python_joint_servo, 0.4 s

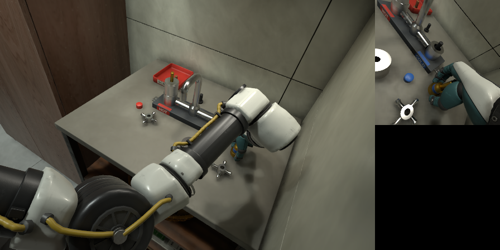R joints 30 47 67 62 -71 -35, 517 -544 23, -1 0 -100, 96 29 -1, 29, tips 15 24 125, 24 68 126, 6 68 126, -10 40 66, -21 39 60. Torso joints 353. Base. Camera 73 -540 500, 68 23 -70, 43 -90 11
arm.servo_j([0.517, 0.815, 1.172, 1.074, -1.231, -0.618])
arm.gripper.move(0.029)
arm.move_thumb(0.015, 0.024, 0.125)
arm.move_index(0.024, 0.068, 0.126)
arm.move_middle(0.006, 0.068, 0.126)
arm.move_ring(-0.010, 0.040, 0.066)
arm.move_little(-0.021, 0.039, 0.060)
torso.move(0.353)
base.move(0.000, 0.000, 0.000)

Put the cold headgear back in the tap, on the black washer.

arm.servo_j([0.516, 0.814, 1.170, 1.074, -1.228, -0.620])
arm.gripper.move(0.012)
arm.move_thumb(0.017, 0.047, 0.117)
arm.move_index(0.023, 0.058, 0.123)
arm.move_middle(0.006, 0.057, 0.122)
arm.move_ring(-0.010, 0.040, 0.063)
arm.move_little(-0.020, 0.039, 0.057)
